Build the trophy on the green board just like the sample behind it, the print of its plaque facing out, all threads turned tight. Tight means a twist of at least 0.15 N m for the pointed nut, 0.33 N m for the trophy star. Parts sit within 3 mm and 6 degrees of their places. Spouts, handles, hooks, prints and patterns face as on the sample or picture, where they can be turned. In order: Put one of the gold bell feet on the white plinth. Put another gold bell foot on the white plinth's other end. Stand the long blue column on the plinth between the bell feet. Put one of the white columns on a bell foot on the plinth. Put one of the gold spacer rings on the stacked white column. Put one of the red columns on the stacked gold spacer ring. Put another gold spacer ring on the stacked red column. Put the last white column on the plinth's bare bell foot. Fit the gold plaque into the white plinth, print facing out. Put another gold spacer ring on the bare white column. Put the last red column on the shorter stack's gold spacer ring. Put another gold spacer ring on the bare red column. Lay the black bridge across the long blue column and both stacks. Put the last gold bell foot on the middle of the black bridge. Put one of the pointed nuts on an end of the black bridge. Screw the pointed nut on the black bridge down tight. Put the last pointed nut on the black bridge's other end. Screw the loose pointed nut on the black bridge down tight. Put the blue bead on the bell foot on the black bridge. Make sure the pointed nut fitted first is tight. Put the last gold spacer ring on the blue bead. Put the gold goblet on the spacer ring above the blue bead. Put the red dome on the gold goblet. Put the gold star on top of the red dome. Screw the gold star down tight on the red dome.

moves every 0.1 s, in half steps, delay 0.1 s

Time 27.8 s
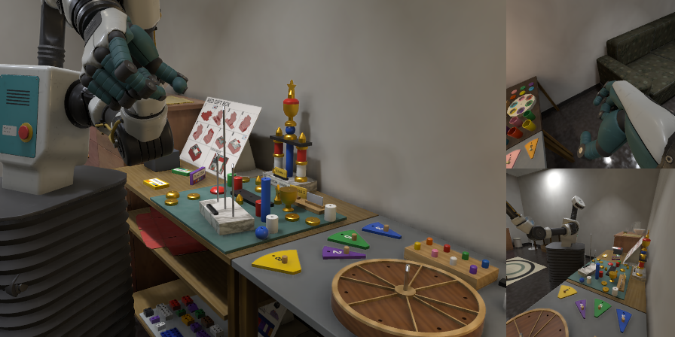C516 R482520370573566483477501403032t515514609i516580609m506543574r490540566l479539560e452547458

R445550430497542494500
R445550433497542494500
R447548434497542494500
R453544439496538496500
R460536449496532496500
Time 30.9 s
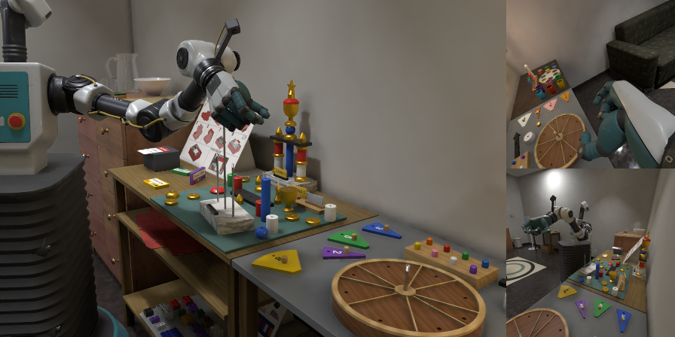C516 R512538469579560490487501401032t515514609i516580609m506543574r490540566l479539560e438553561

B544527570
B545528573
B544528573
B541526568
B536522559
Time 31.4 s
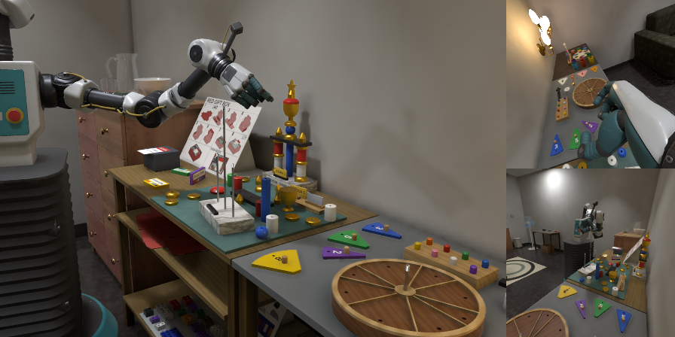C516 R515537542579560510513500401032t515514609i516580609m506543574r490540566l479539560e420552610

B529518549
B521512535
B512507519
hold
hold
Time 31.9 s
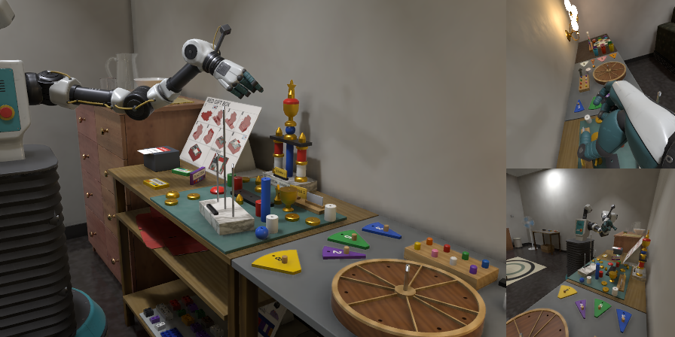C516 R509537578577560520525500403032t515514609i516580609m506543574r490540566l479539560e409552629

hold
hold
hold
hold
hold
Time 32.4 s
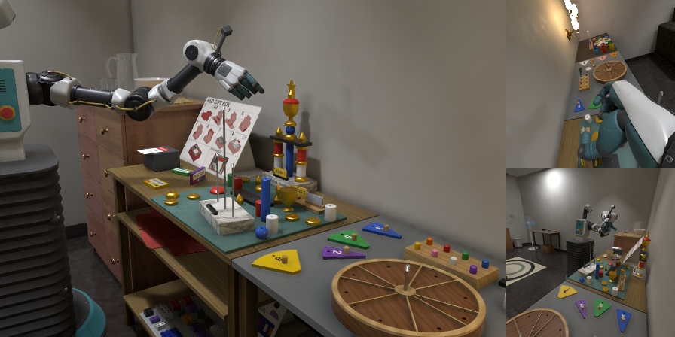C516 R509537577577560521526500403032t515514609i516580609m506543574r490540566l479539560e409552629

hold
hold
hold
hold
R485526505499510504500
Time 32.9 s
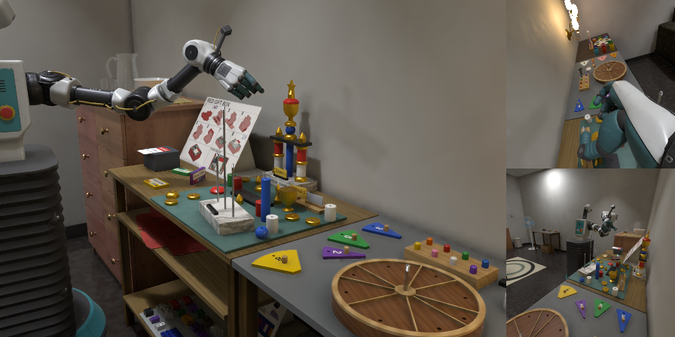C516 R509537577577560521526501403032t515514609i516580609m506543574r490540566l479539560e409552629

R472558507499520510500
R464588513498530514500
R458596513498534517500
R457604514498536517500
R455606513499536518500
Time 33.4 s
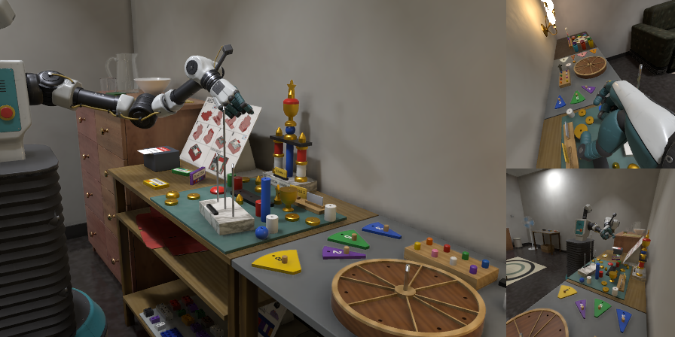C516 R501558578572569502502501400032t515514609i516580609m506543574r490540566l479539560e408562644

R457606511499536518500
R458608510502536518500
R461608510503536517500
R459608508505536518500
R459606508505534518500
